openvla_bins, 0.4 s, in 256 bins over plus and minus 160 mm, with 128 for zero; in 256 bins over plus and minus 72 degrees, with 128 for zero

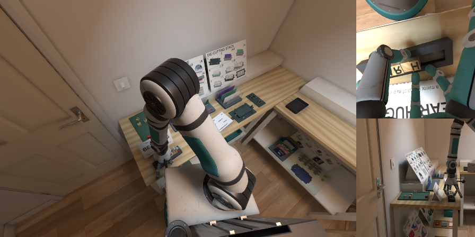R -90 258 849, 0 56 83, -83 -46 31, 41, tips 0 -29 147, 111 -36 130, 17 23 147, -17 23 146, -109 -36 132. Base. Camera 1703, 0 -57 -82

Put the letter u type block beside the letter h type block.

128 123 120 128 128 128 67 128 128 128 129 128 128 128 128 128 128 128 128 127 128 127 128 128 128
